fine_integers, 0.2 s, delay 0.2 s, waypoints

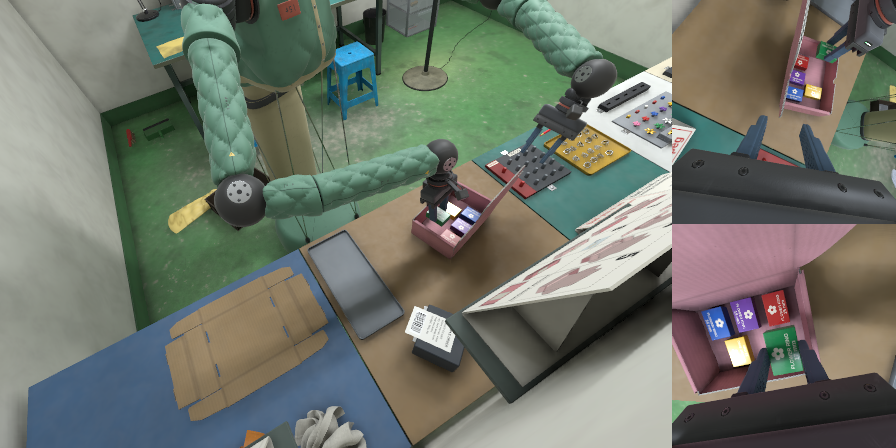R 765 -93 108, 17 -1 -98, -5 -100 0, 40. L 893 152 235, -11 -50 -86, -99 5 10, 46. Base. Camera 990 -685 905, -45 37 -81, 73 68 -9
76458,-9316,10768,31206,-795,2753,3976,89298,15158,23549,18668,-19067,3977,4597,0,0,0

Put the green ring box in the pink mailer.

76196,-6830,4268,31216,-1065,2752,3049,89298,15158,23549,18745,-18975,3962,4597,-4,4,0
